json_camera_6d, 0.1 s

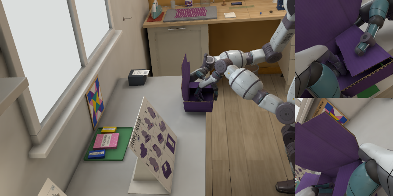R 310 -75 2239, 4 64 -77, -94 29 19, 119, tips 22 -10 151, 30 131 153, 6 130 154. L 377 1 2179, 20 86 47, 96 -6 -29, 62, tips 21 -17 154, 29 -96 154, 6 -102 154. Base. Camera 1941, -11 -87 -48
{"right": {"position": [0.310, -0.075, 2.239], "rotation": [-0.344, -0.712, -0.612, -0.938, 0.290, 0.190], "gripper": 0.119, "thumb": [0.022, -0.010, 0.151], "index": [0.030, 0.131, 0.153], "middle": [0.006, 0.130, 0.154]}, "left": {"position": [0.377, 0.001, 2.179], "rotation": [0.216, -0.506, 0.835, 0.956, -0.062, -0.285], "gripper": 0.062, "thumb": [0.021, -0.017, 0.154], "index": [0.029, -0.096, 0.154], "middle": [0.006, -0.102, 0.154]}, "base": [0.000, 0.000, 0.000]}

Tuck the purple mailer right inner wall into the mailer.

{"right": {"position": [0.309, -0.073, 2.240], "rotation": [-0.342, -0.713, -0.612, -0.939, 0.286, 0.192], "gripper": 0.117, "thumb": [0.020, -0.008, 0.152], "index": [0.030, 0.130, 0.153], "middle": [0.006, 0.130, 0.154]}, "left": {"position": [0.378, -0.008, 2.172], "rotation": [0.220, -0.499, 0.838, 0.948, -0.092, -0.304], "gripper": 0.062, "thumb": [0.021, -0.020, 0.153], "index": [0.030, -0.096, 0.155], "middle": [0.006, -0.105, 0.155]}, "base": [0.000, 0.000, 0.000]}
